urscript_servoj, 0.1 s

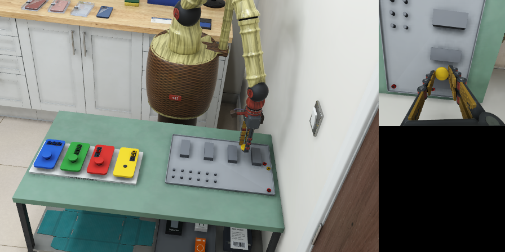R joints -39 28 39 84 0 29 -64, 478 362 81, 1 1 -100, -97 -23 -1, 36. Torso joints 300. Base. Camera 1852 208 1220, -78 -6 -62, -14 99 9
servoj([-0.6776, 0.4853, 0.6729, 1.4646, 0.0014, 0.5028, -1.1248])
rq_move(186)
set_torso([0.300])
set_base([0.000, 0.000, 0.0000])

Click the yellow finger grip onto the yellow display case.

servoj([-0.5961, 0.4358, 0.6739, 1.5046, 0.0016, 0.5136, -1.1193])
rq_move(204)
set_base([0.000, 0.000, 0.0001])
